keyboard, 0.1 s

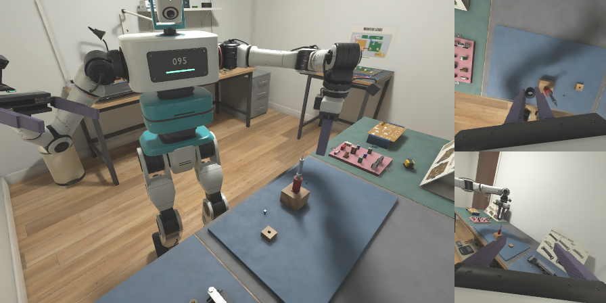R -344 205 464, 95 15 -28, -24 -22 -94, 128. L 282 365 596, 1 100 0, -46 0 -89, 25. Base. Camera 560, 0 53 85, 100 1 0

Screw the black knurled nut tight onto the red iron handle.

L> a14 r13 s8 q3 x25
